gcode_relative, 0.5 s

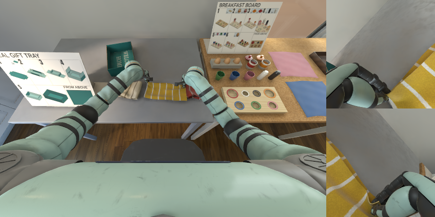R 532 -130 831, -5 0 -100, 100 0 -5, 0, tips 10 33 104, 16 43 106, 3 47 106. L 565 105 829, -8 -7 -99, -99 11 7, 0, tips 11 -40 103, 20 -43 105, 3 -45 105. Base. Head 0 60. Camera 96 0 1403, 43 0 -90, 0 -100 0

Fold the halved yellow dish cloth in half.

T1 G91 G1 X1.7 Y0.0 Z0.6 A0.0 B0.0 C0.0 S49.5
T1 M100 (thumb) -0.5 -11.9 -0.5
T1 M100 (index) -0.8 11.1 -1.5
T1 M100 (middle) 0.2 9.4 -1.7
T2 G91 G1 X1.2 Y-0.1 Z0.3 A0.0 B0.0 C0.0 S48.6
T2 M100 (thumb) -0.4 14.7 0.1
T2 M100 (index) -1.1 -12.2 -0.2
T2 M100 (middle) 1.1 -8.7 -1.4
